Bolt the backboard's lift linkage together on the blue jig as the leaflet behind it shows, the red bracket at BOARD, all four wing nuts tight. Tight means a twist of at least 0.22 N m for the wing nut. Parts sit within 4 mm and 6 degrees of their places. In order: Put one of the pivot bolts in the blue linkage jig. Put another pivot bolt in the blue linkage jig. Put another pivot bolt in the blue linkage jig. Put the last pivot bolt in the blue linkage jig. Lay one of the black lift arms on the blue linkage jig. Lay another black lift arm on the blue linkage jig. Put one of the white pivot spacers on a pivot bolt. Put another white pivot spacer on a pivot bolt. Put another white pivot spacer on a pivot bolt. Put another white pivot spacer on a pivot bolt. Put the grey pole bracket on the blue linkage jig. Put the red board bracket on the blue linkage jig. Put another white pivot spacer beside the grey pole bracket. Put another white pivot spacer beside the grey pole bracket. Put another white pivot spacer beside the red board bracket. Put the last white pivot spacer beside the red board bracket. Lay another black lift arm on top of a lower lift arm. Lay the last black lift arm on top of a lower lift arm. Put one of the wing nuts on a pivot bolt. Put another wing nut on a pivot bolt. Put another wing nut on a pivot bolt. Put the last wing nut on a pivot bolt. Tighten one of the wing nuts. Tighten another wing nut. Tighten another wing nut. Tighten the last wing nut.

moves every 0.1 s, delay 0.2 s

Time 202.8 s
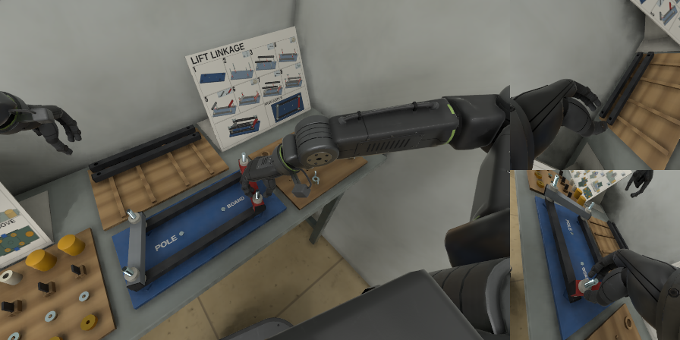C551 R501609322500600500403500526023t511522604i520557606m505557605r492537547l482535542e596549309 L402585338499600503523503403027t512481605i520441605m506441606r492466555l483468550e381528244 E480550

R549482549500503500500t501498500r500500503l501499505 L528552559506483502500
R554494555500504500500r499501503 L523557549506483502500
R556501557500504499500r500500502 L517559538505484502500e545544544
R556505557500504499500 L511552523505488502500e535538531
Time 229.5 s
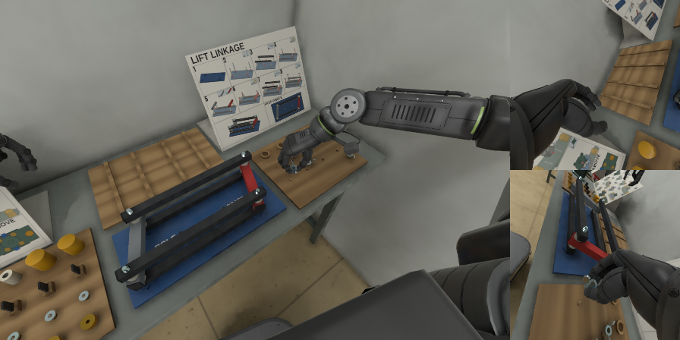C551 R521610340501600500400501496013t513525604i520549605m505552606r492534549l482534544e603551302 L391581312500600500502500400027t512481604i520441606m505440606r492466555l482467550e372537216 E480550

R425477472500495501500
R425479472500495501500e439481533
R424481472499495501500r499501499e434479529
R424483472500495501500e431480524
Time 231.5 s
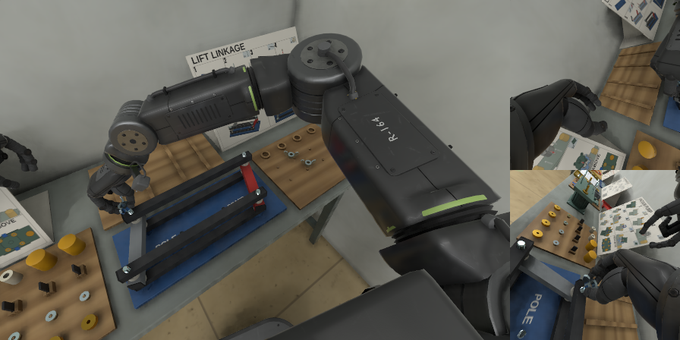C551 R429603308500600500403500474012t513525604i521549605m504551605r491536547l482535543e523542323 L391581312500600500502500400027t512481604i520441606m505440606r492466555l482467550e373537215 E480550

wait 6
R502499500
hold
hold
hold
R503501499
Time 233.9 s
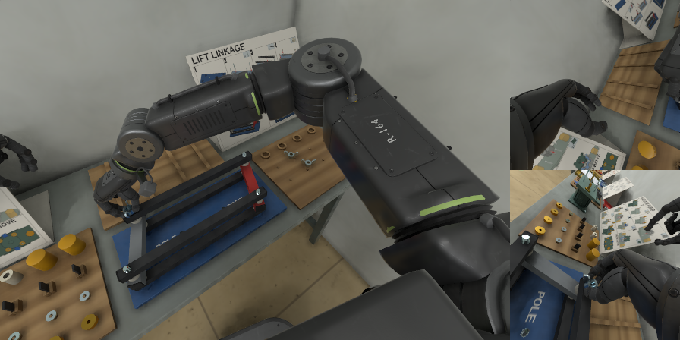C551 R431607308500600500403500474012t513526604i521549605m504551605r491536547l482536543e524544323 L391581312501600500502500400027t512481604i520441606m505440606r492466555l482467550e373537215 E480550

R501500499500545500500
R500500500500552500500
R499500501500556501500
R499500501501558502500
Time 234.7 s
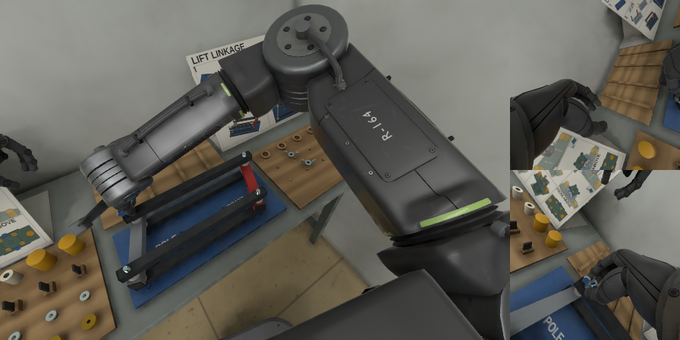C551 R430607309500600499427501568012t512526604i521549605m504552605r491536547l482536543e514534317 L391581312500600500502500400027t512481604i520441606m505440606r492466555l482467550e373537216 E480550

hold
L502499499
hold
hold
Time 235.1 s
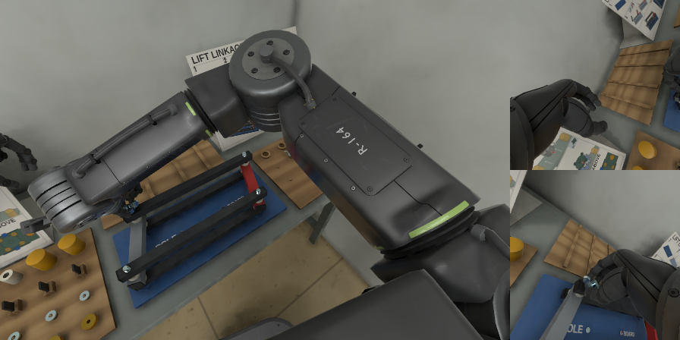C551 R430607309499600500472500596012t512526604i521549605m504552605r491536547l482536543e505538313 L391581312501600500502500400027t512481604i520441606m505440606r492466555l482467550e373537216 E480550

hold
Rt502510497i499496498m500495498
R501499499t500502500i500499500m500499500
R501498499t500499500i500501500m500501500
R502494500t500499500i500502500m500502500
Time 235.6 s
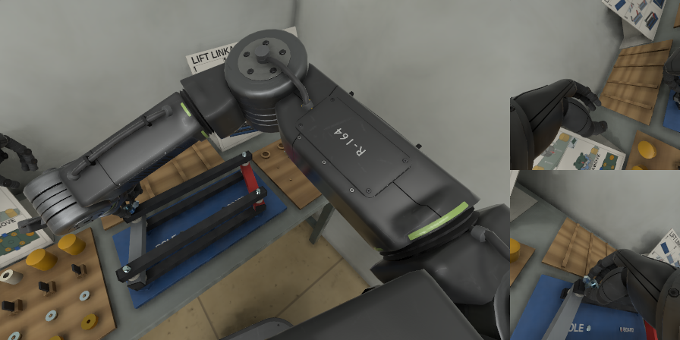C551 R430607309500600500474500596013t512525604i521549605m504552605r491536547l482536543e504538312 L391581312501600500502500400027t512481604i520441606m505440606r492466555l482467550e373537216 E480550

R504480501500501500500t500499500i500502500m500502500e502484497
R510465505t500498500i500503500m500503500e510472498
R527465516500503500500t501493500i500510500m500507500r500500501l500499502e526469506
R547475529500505500500t501494500i499510500r500497503e542464510
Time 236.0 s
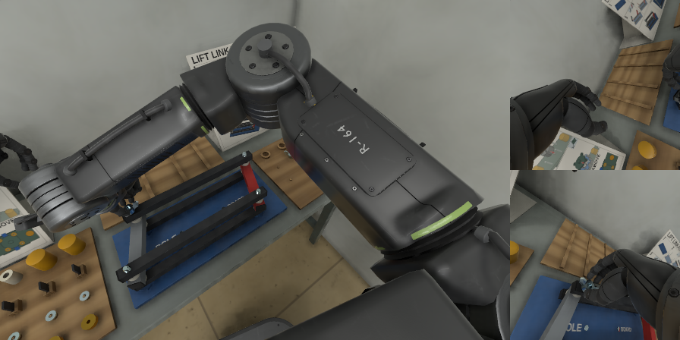C551 R431603309500600500474500597017t512523605i521551605m504554605r491536547l482536543e504536312 L391581312501600500502500400027t512481604i520441606m505440606r492466555l482467550e373537215 E480550

R561488539500506500500t501496500i499507500m501504500r500498505l501498505e549456506
R568496544500507500500m501502500r500499503l500499502e552457503
R569500544499507499500r500500502l501498503e554470505
R569502544499507499500r500500502l501499502e558485509
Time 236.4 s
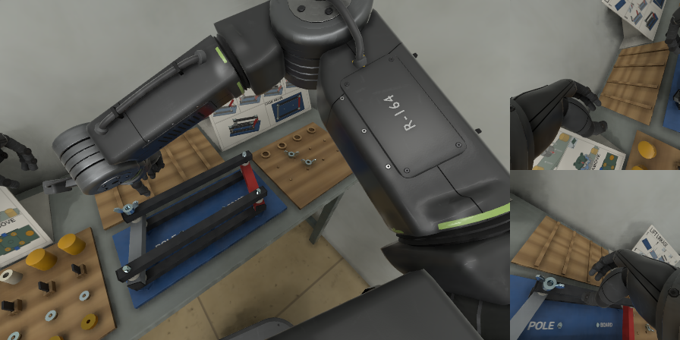C551 R445595319499600501479499598031t512518605i520561605m505560605r491533551l482534546e516524314 L391581312501600500502500400027t512481604i520441606m505440606r492466555l482467550e373537216 E480550

R569504544500507499500e560496511
R569506544500507499500r500500502e564506512
R569509543500507499500r500500502l500500501
R569511543500507499500l500500501
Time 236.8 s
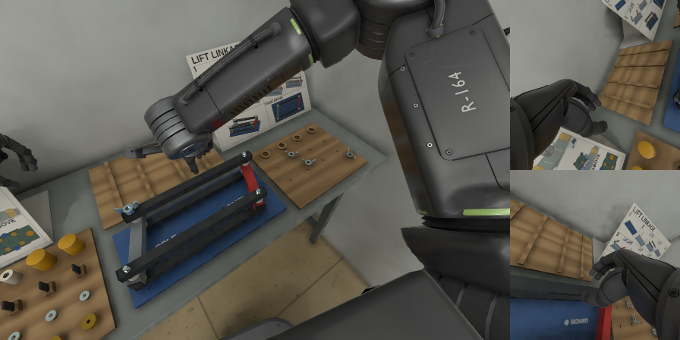C551 R468596334499600500487500599031t512517605i520561605m505561605r491533553l482533549e536516317 L391581312501600500502500400027t512481604i520441606m505440606r492466555l482467550e373537216 E480550

R568512542500507500500
R567514542500507500500e564527500
R567516542500507500500e563537498
R567520542501507499500e559540495
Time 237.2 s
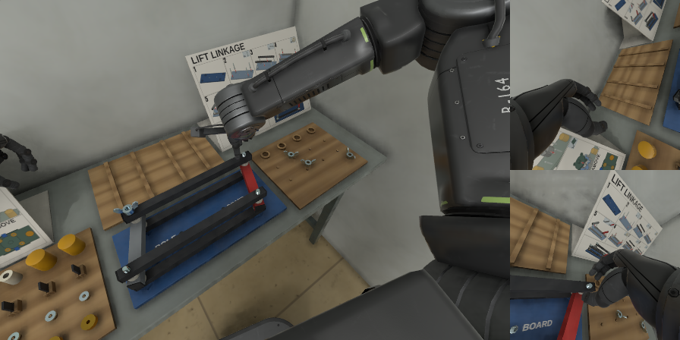C551 R491600349500600500495500600031t512517605i520561605m505561605r491533555l482532550e557520319 L391581312501600500502500400027t512481604i520441606m505440606r492466555l482467550e372537215 E480550

R566524542501507499500e553542492
R563528540501506499500e546543490
R556534535501506500500e535542491
R547538529501506500500
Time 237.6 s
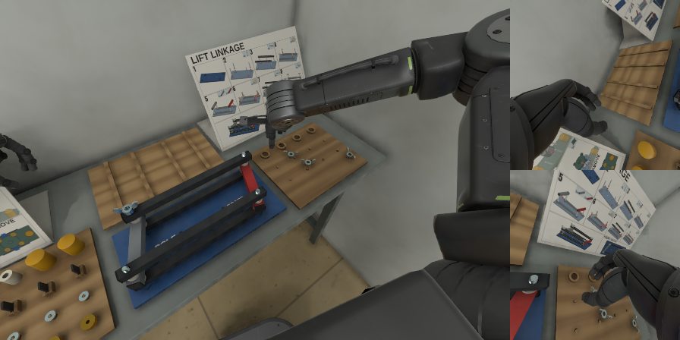C551 R513607363500600500502500600031t512517605i520561605m505561605r491533555l482532550e578533317 L391581312501600500502500400027t512481604i520441606m505440606r492466555l482467550e372537215 E480550

R532537519501505500500
R517531510
R506520504
hold
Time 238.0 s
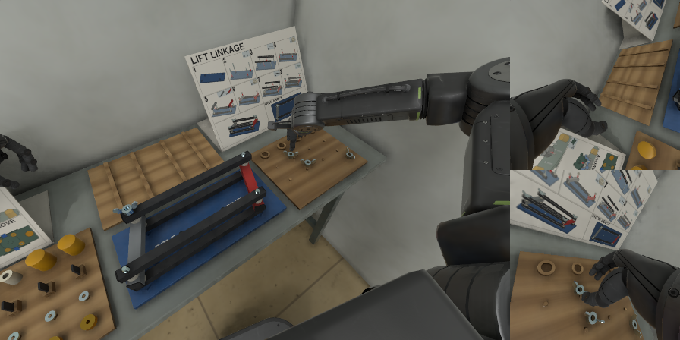C551 R527619373500600500509500600031t512517605i520561605m505561605r491533555l482532550e587545315 L391581312500600500502500400027t512481604i520441606m505440606r492466555l482467550e372537215 E480550

hold
hold
hold
hold
hold
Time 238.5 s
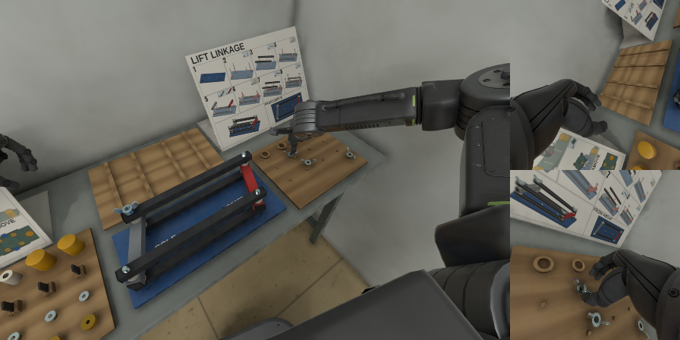C551 R528623374500600500509500600031t512517605i520561605m505561605r491533555l482532550e587548315 L391581312500600500502500400027t512481604i520441606m505440606r492466555l482467550e372537215 E480550

R499499499
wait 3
R500507499500502500500
R500513499500504500500
R500518499
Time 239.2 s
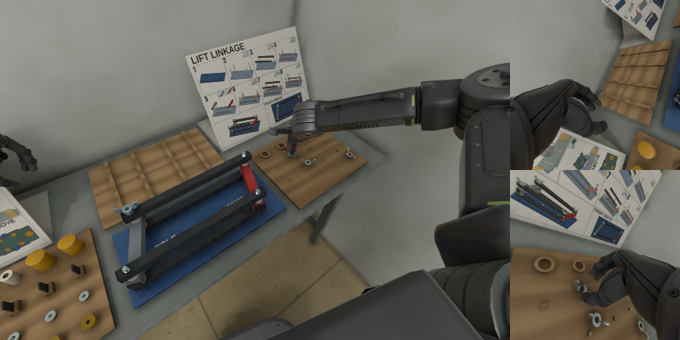C551 R528623374500600500509500600031t512517605i520561605m505561605r491533555l482532550e586548316 L391581312500600500502500400027t512481604i520441606m505440606r492466555l482467550e372537215 E480550

R500517499
R500515499500501500500
R500512499e498512502
hold
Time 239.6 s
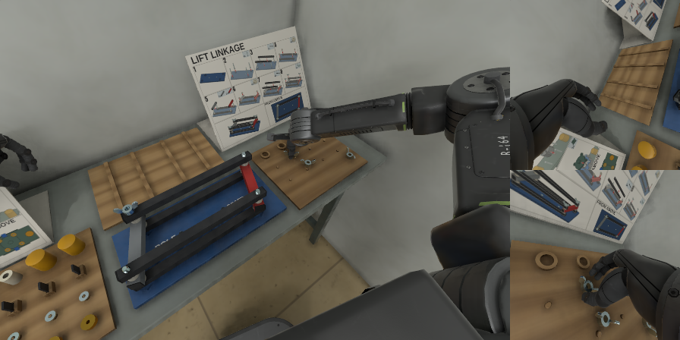C551 R528629373500600500513500599031t512517605i520561605m505561605r491533555l482532550e585550317 L391581312500600500502500400027t512481604i520441606m505440606r492466555l482467550e372537215 E480550

hold
hold
hold
R500500499t500504500i500497500m500497500
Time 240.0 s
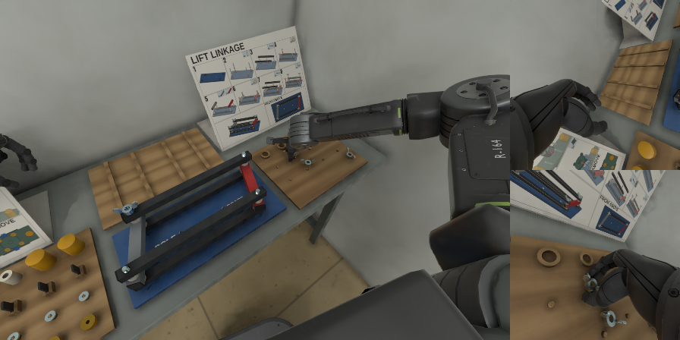C551 R528631373500600500513500599031t512517605i520561605m505561605r491533555l482532550e584553317 L391581312500600500502500400027t512481604i520441606m505440606r492466555l482467550e372537215 E480550

R501501499t500506500i500495500m500495500
Ri500495500m500495500
Rt500505500i500494500m500495500
Rt500505500i500494500m500495500
Rt500505500i500494500m500495500
Rt500506500i500494500m500494500
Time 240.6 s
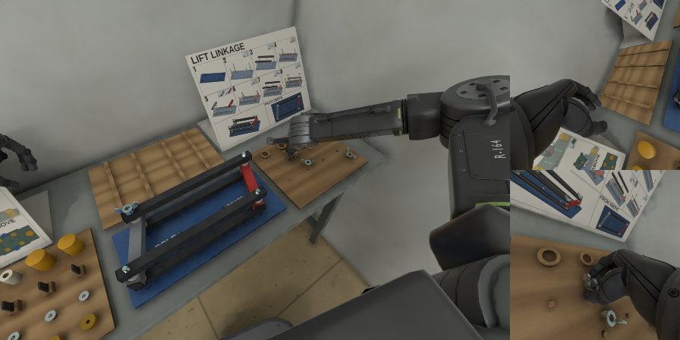C551 R528631373500600500513500599021t513522605i520555605m505556605r491533555l482532550e584553317 L391581312500600500502500400027t512481604i520441606m505440606r492466555l482467550e372537215 E480550

Rt500507500i500499500m500499500
Rt501507498i499497499m500498499
Rt501512496i498495498m500495497r500501499l500501499
R501501500t502517494i498491497m499492496r500500497l501500498
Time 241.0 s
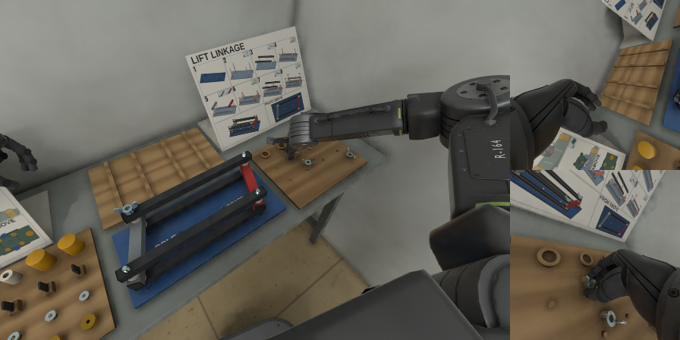C551 R528631374500600500513500599015t512524606i521551606m505552606r491533555l482532550e584553317 L391581312500600500502500400027t512481604i520441606m505440606r492466555l482467550e372537216 E480550

hold
R499491498500497500500t501517495i499491497m499492497r500500498l501500498
R496473495500491500500m500492497r500500498l500500498
R488457486500482500500t501514495i499492497m500493497r500500498
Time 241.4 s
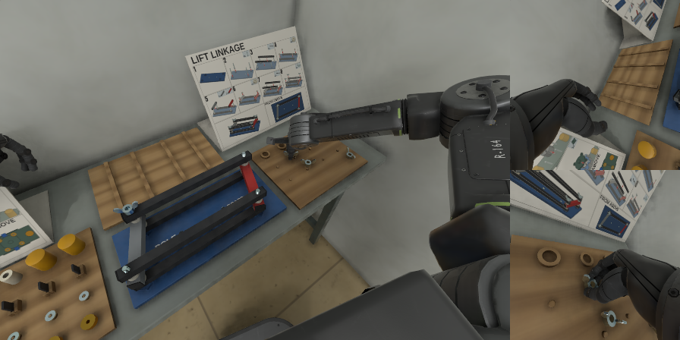C551 R528631374500600500513500599013t513526605i520550606m505552605r492534553l483533548e584553317 L391581312500600500502500400027t512481604i520441606m505440606r492466555l482467550e372537215 E480550

R476450472500473500500t501512497i499494498m500494498r500500498l500500498
R464452460500467500500t501513496i498493498m500493497r500500498e511480491
R456458452500464500500t502515495m500492497r500500498l500501498e506479494
R452465447500463500500t502517494i498492497r500501498
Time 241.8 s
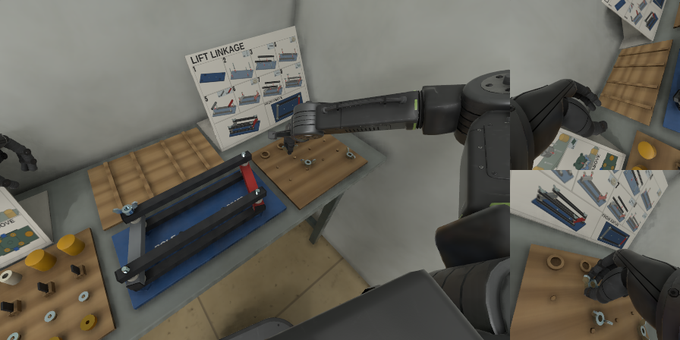C551 R524620369500600500496500600013t512526605i521550605m505552605r492533551l482533546e589549314 L391581312500600500502500400027t512481604i520441606m505440606r492466555l482467550e372537215 E480550

R450471444499462500500
R448475443499462500500t502516495r500501499l500501499
R448478442499462500500m500491496r500501499e481483509
R447481441499462500500e474483512
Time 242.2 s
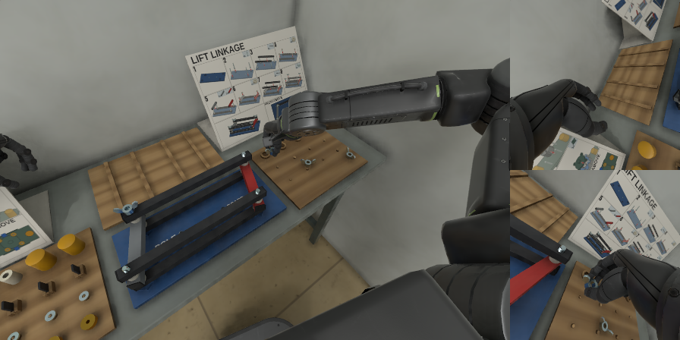C551 R511609356500600501460499592013t512526605i520550606m505552605r492534549l482534544e590543313 L391581312500600500502500400027t512481604i520441606m505440606r492466555l482467550e372537215 E480550

R447483441499462500500e468483514
R447485441499462501500e463483514
R447487441499462501500
R447488440499462501500
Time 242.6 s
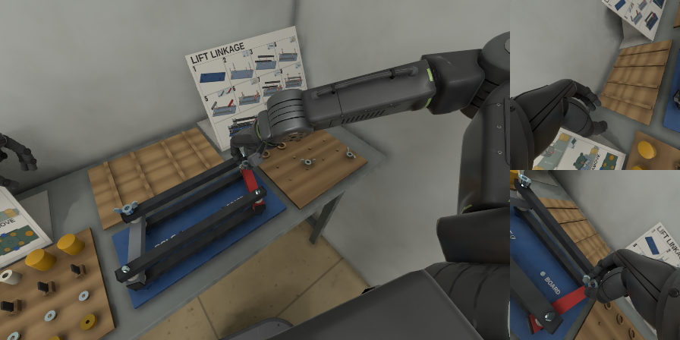C551 R491601334501600501421500562013t512526605i520550605m506552605r492535548l482535543e582537317 L391581312500600500502500400027t512481604i520441606m505440606r492466555l482467550e372537215 E480550

R446490440499462501500
R446492440499462501500
R446495440499463501500e435494509
R446497439499463501500
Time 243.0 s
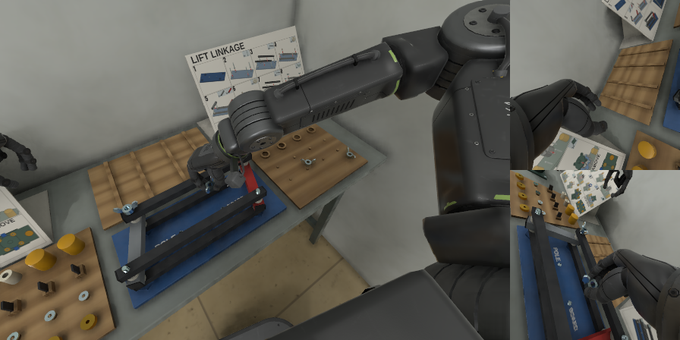C551 R473597315501600501403501522013t512526605i520550605m506552605r492535548l482535543e566532321 L391581312500600500502500400027t512481604i520441606m505440606r492466555l482467550e372537215 E480550

R446500439499463501500
R448504441499463501500
R452510446499465501500
R462515456499471501500
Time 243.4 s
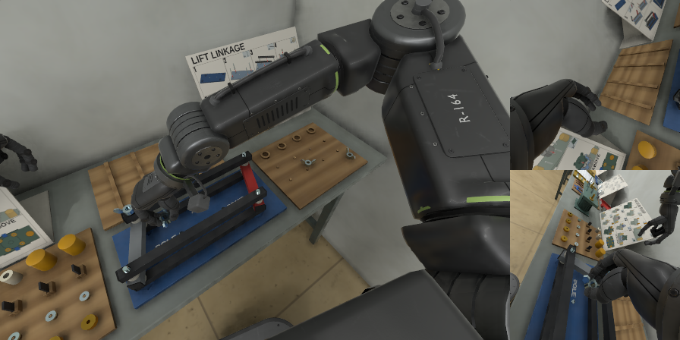C551 R454596295501600500402501479013t512526605i520550605m506552605r492535548l482535543e544531324 L391581312500600500502500400027t512481604i520441606m505440606r492466555l482467550e373537215 E480550

R476519470500480501500
R488517483500488501500e479518497
R496511492e489511498
Rt502514496i499493498m499493497r500501499l500501499e496503499
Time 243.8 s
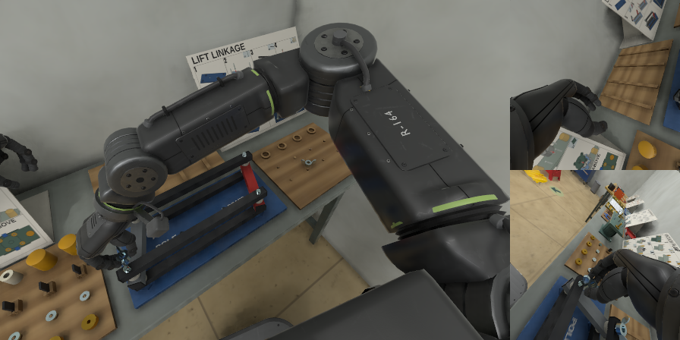C551 R441601280501600500415501447013t512526605i520550605m506552605r492535548l482535543e525540323 L391581312501600500502500400027t512481604i520441606m505440606r492466555l482467550e373537216 E480550

Rt502512496i499494498
R501500499500500501500
Rm500494498
hold
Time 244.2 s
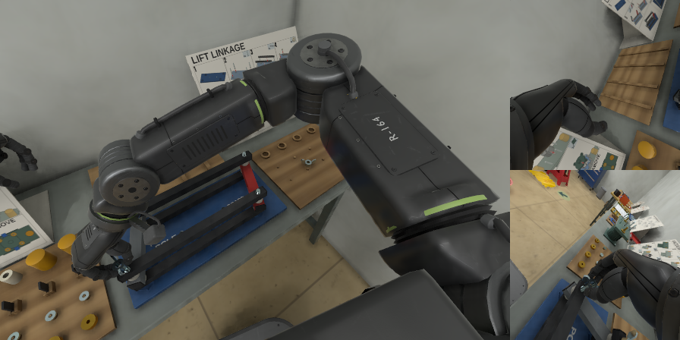C551 R439603278501600500418501443013t512526605i520550606m505552605r492536547l481535543e523542322 L391581312500600500502500400027t512481604i520441606m505440606r492466555l482467550e373537215 E480550

hold
hold
hold
hold
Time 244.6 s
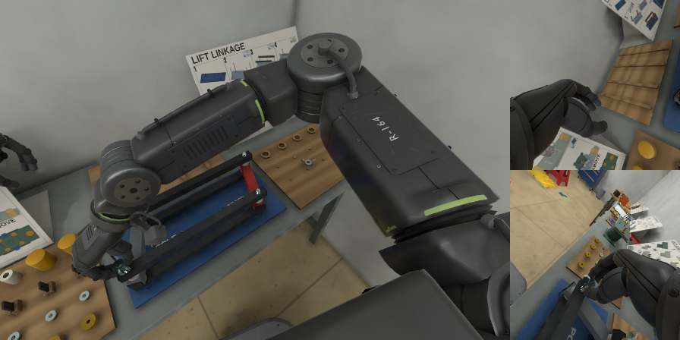C551 R439603278500600500418500443013t513526605i520550605m506552606r492536547l481536542e523542322 L391581312501600500502500400027t512481604i520441606m505440606r492466555l482467550e373537215 E480550

hold
hold
hold
R502499500
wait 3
R503501498
R505502498499500500500
R505503498
R503503499
